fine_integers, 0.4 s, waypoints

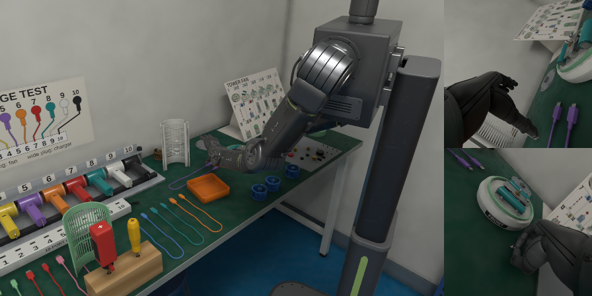R 388 -283 803, 0 -1 -100, 96 -29 0, 0, tips 14 32 90, 16 44 92, 6 37 56, -8 34 51, -18 34 46. L 565 -93 885, 65 -27 -71, -40 68 -62, 81, tips 13 10 103, 18 -89 104, 3 -90 105, -11 -90 102, -24 -88 86. Base. Camera -105 964 1582, 43 -76 -48, -86 -51 2
38784,-28348,80256,25164,18727,-137,0,1437,3222,9035,1632,4439,9166,562,3730,5644,-790,3445,5051,-1777,3376,4583,56547,-9330,88550,-8344,23366,-6801,8060,1265,1039,10329,1774,-8906,10425,335,-8956,10524,-1055,-9009,10211,-2367,-8789,8573,0,0,0

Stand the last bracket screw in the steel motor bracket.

36946,-31880,80225,21232,23076,-44,0,1472,3495,8919,1599,4178,9069,560,3683,5681,-796,3460,5032,-1756,3324,4642,56527,-9361,88558,-8337,23355,-6799,8060,1259,1036,10329,1775,-8906,10425,335,-8956,10524,-1055,-9011,10210,-2367,-8788,8574,-5,0,3
